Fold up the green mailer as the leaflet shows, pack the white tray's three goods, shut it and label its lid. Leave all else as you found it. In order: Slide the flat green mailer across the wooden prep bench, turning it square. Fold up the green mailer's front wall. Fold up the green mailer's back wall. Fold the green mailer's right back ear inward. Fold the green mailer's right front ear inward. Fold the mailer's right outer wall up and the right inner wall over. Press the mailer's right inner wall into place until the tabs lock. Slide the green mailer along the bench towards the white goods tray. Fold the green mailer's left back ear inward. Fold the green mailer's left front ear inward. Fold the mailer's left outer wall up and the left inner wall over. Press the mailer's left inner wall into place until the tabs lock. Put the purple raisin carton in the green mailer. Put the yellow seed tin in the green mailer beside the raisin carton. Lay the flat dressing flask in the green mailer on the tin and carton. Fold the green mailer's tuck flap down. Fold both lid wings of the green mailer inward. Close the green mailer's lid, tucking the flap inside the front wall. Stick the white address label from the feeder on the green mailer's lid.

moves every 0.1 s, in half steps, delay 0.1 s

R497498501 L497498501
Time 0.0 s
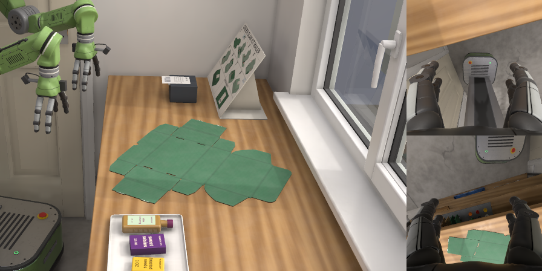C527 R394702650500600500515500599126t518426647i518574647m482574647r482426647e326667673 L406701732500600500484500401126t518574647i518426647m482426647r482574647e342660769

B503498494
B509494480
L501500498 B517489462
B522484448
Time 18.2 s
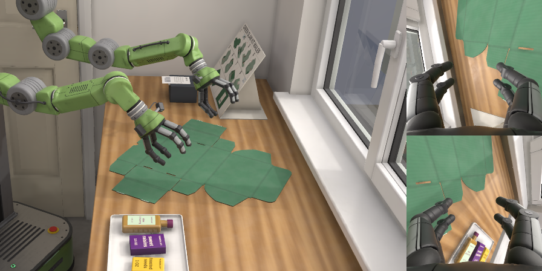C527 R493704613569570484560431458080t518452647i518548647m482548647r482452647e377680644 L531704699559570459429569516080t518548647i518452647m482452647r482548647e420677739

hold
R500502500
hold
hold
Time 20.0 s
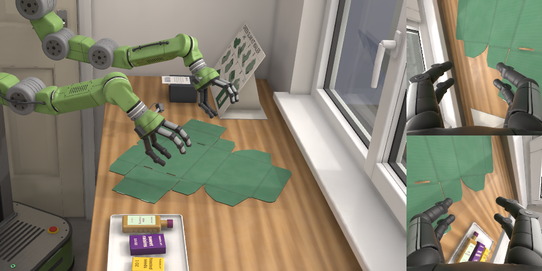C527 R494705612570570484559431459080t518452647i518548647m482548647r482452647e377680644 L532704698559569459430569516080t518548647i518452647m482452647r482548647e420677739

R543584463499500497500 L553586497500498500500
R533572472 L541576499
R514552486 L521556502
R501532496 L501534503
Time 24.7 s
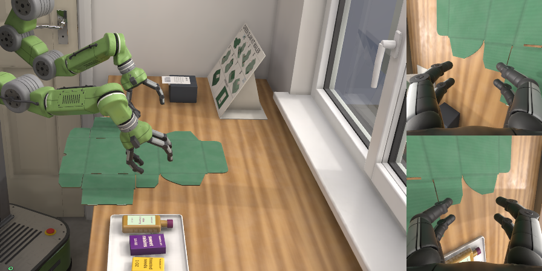C527 R478713613547585523587451502080t518452647i518548647m482548647r482452646e378673629 L465713708552585490415549479080t518548647i518452647m482452647r482548646e368693741

B500454526
B500449529
B500444531
B500440533
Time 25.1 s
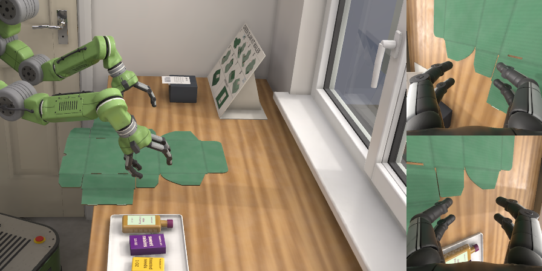C527 R478713607546585526587451509080t518452647i518548647m482548647r482452646e377673615 L458713700552585494417549473080t518548647i518452647m482452647r482548646e359693726

B500436535
B501434536
B501433537
B501433538
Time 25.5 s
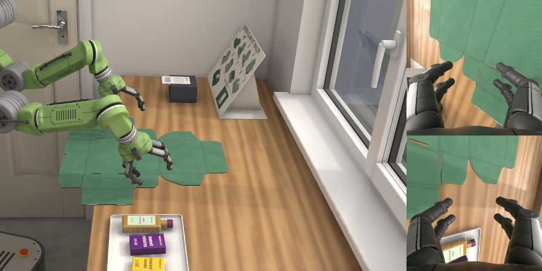C527 R478713598543585531585451518080t518452647i518548647m482548647r482452646e377673596 L449713689553585500421549464080t518548647i518452647m482452647r482548646e348693705

B501434537
B501436536
B500439533
B500443531
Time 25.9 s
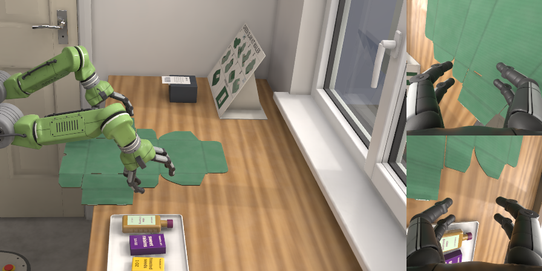C527 R480713589539585536583451527080t518452647i518548647m482548647r482452646e380673576 L441713676553585506425549456080t518548647i518452647m482452647r482548646e338693681

B500448529
B500454526
B500460522
B500467518
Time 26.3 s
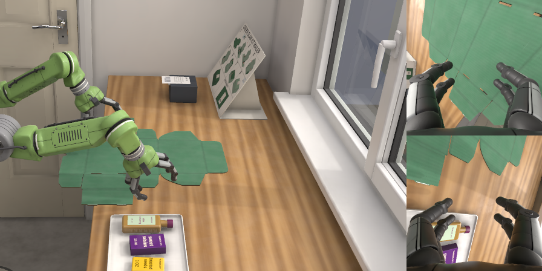C527 R482713582536585539580451534080t518452647i518548647m482548647r482452646e384673561 L435713665552585511429549449080t518548647i518452647m482452647r482548646e333693661

B500475514
B500483509
B500492505
hold
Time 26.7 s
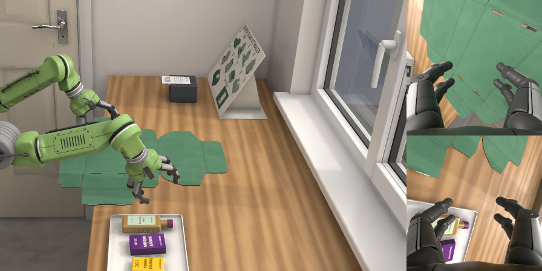C527 R484713579534585541578451538080t518452647i518548647m482548647r482452646e386673553 L433713660551585513432549446080t518548647i518452647m482452647r482548646e331693651

hold
hold
hold
hold
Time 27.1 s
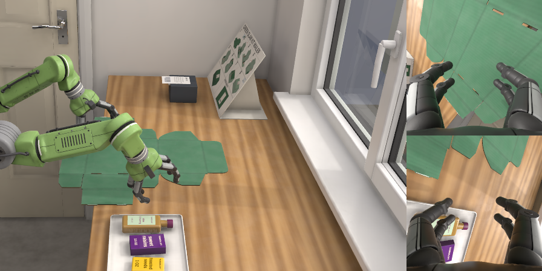C527 R484713580534585541578451538080t518452647i518548647m482548647r482452646e386673553 L433713661551585513432549446080t518548647i518452647m482452647r482548646e331693650

R454502518501504498500 L520500508494518515500
R407504543503508497500 L543502522485536531500
R389506552503508497500 L553504530481542536500
R391506551503508499500 L553512530483542536500
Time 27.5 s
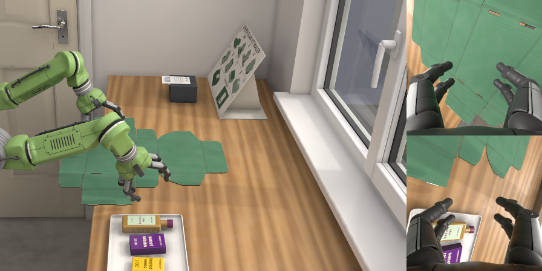C527 R474713583536584540579449535080t518453647i518548647m482548647r482452646e377679554 L437714662542591502420538453080t518548647i518452647m482452647r482548646e341689653

R396508551503508499500 L552536527484542535500
R396508549504508500500 L549558524483540532500
R396508549504508500500 L538570517488532525500
R397508553504510500500 L526570510491522518500
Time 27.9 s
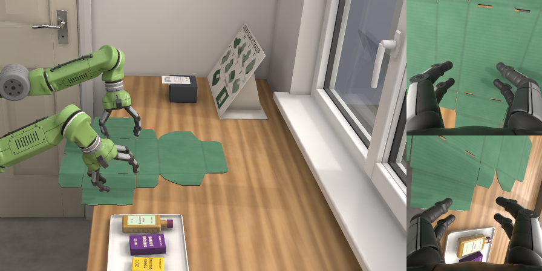C527 R449715596541582539580446528080t518453647i518548647m482548647r482452646e349691557 L449724668510597479402506481080t518548647i518452647m482452647r482548646e370674663

R398510560505514498500 L513554505494512509500
R402514566506518496500e417530493 L502530501500504500500e511504504
R407516571509522495500 L494520498
R413520577509524493500 L494524498
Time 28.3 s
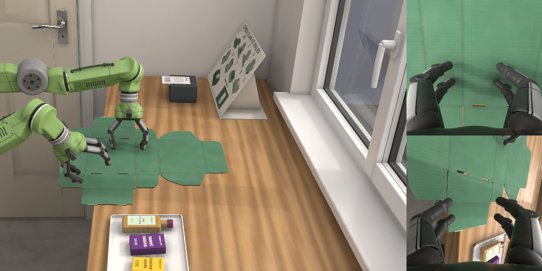C527 R428718609549579537581443515080t518453647i518548647m482548647r482452646e330696556 L452732669503597476401500489080t518548647i518452647m482453646r482547646e375673665

R422524583509526493500 L498524499
R425528584511528494500 Lm500499501r500502502
R431540576509524493500
R442554563507516494500e493508495 L494524500e494526500
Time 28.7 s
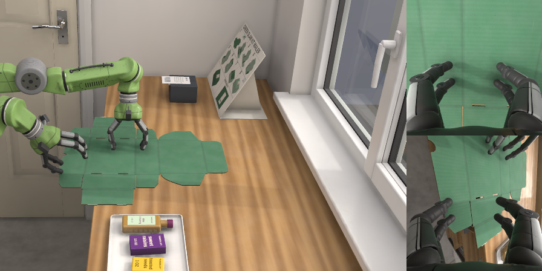C527 R413722624559574532579439497080t518452647i518548647m482548647r482452646e324699553 L452732669503597477401501489080t518548647i518452647m482454646r482548645e376673665

R465540538505508498500 Lm500497501r500500502
R488514514 Lm500496501
hold
hold
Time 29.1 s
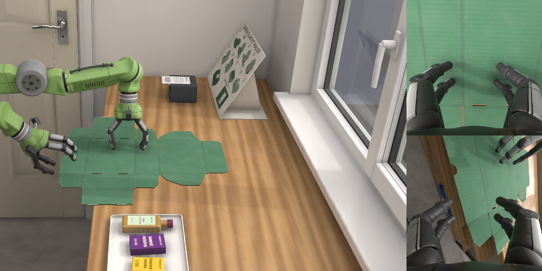C527 R404730633563572529577437489080t518452647i518548647m482548647r482452646e323700552 L452732669503597477401500489080t518548647i518452647m482454647r482548646e376674665

Lm500495500
hold
hold
R503500503 Lm500495500
Lm500494500
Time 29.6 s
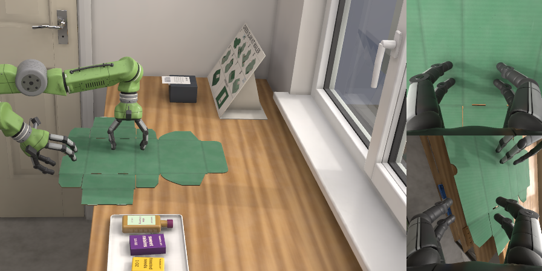C527 R404730633563572530577437489080t518452647i518548647m482548647r482452646e323700552 L452732669503597477401500489080t518548647i518452647m482453647r482548646e376674665

hold
hold
Lm500494500
hold
Lm500494500
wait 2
R514526497497500501500 L494526498
R531546493 L494528498
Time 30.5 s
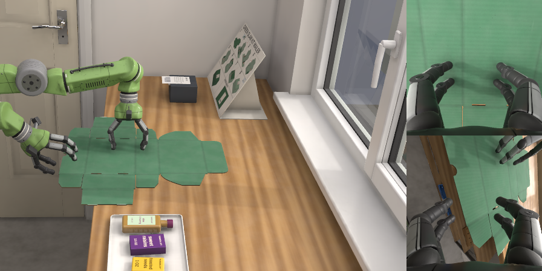C527 R405730633563572530577437489080t518452647i518548647m482548647r482452646e323700553 L452732669502597477401500489080t518548647i518452647m482452646r482548646e376674665

R549530496 Lm500495501
R557496503501500503500
R541462506504498510500
R522436504509494516500 L494528500
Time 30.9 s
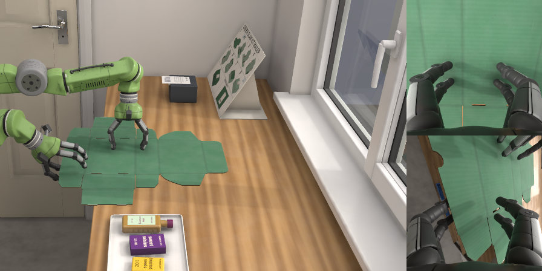C527 R414735633562573529578438489080t518452647i518548647m482548647r482452646e326701557 L452732669503597477401500489080t518548647i518452647m482452647r482548646e376674665

R526430510511492522500
R537438519512492524500t500504500
R550448525513494522500
R559460524510494519500t500505499
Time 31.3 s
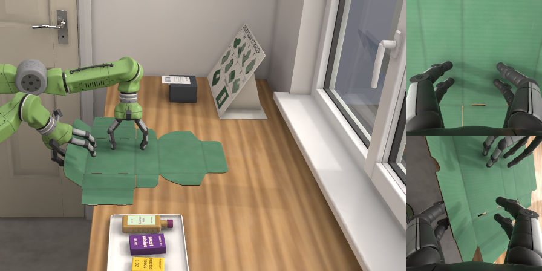C527 R421721635547579538587452490083t518449647i518548647m482548647r482452646e338694565 L452732669503597477401500489080t518548647i518452647m482452647r482548646e376674665

R565474520506494517500 Lr500502502
R565486515501494513500t501508500
R556496512500496511500
R548506509501498509500t501507500
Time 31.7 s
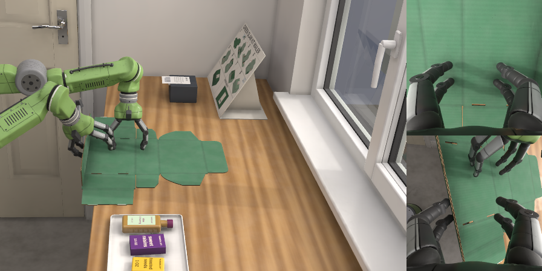C527 R432718639537583542592462493082t518450646i518548647m482548647r482448646e349688570 L452732669503597477401500489080t518548647i518452647m482451647r482548647e376674665

R538510507r500506501 Lm500496500r500502501
R526508504502500501500t500503500i500496500m500496500r500509501
R496492500503500503500t500503500i500490500m500490500r500516501
R467474496506498507500r500515501 L494524498
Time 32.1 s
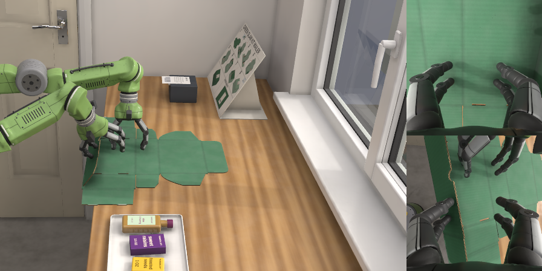C527 R440719640532584543594467495076t519456646i518548647m482548647r482444646e357685573 L452732669503597477401500489080t518548647i518452647m482451647r482548647e376674665

R457458483511494511500t500496501i500503500m500503500r500507501 L492504499m500496500
R466452467513494516500t500495500r500503500e493492475 L488484497
R499460448521512528500r500501500e519490475 L467480496500500500500m500498499
R531472433527530539500e519496486 L442486494504500500500m500502499r500499499e451520489
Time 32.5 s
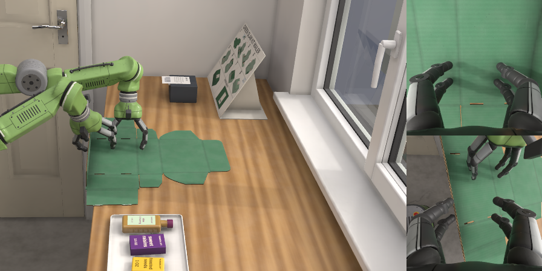C527 R433711636524584550597475495075t519454647i518545647m482544647r482453647e354684569 L451731669502597476401499489080t518548647i518452647m482449647r482549648e375674665

R548478424530538544500r500499500 L428498493506500502500m500503500
R552482424529540546500 L429504493505502504500m500503500
R552482428530540544500 L452512496505502504500
R552488435530540542500r500499500 L473522498504500501500
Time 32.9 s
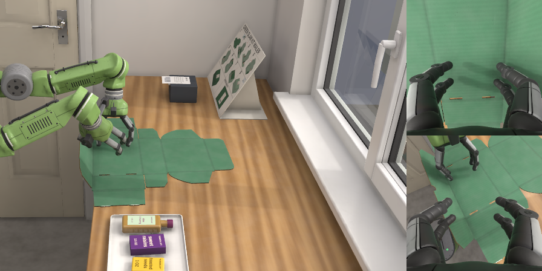C527 R442706622513577562594510468079t519452646i518547647m482547647r482453647e362680563 L438729668502598480401499489080t518548647i518452647m482451646r482548647e363678662

R554496446530540542500 L486520499501500496500
R556504458528540543500e545476475 L492510499500500489500
R555512470529540542500e541480478 L490506498502500479500
R554520483529542542500e539492483 L490504498503500471500r500499500e470528494
